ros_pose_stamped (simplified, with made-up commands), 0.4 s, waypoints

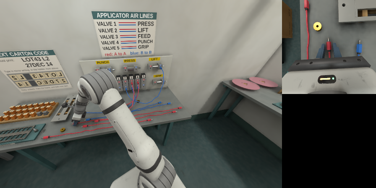R 605 320 17, 12 49 -86, 97 -25 -1, 25. Base. Head -29 37. Camera 0 108 601, 70 -39 -60, -49 -87 0
pose: {position: {x: 0.6046, y: 0.3199, z: 0.0175}, orientation: {x: -0.765, y: -0.589, z: -0.203, w: 0.162}}
gripper: {position: 0.0255}
base: {forward: 0.0000, left: 0.0000, turn_left: 0.000}
head: {pan: -0.508, tilt: 0.645}

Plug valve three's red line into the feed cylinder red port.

pose: {position: {x: 0.6045, y: 0.3198, z: 0.0180}, orientation: {x: -0.768, y: -0.586, z: -0.200, w: 0.162}}
gripper: {position: 0.0005}
base: {forward: 0.0001, left: 0.0000, turn_left: 0.000}
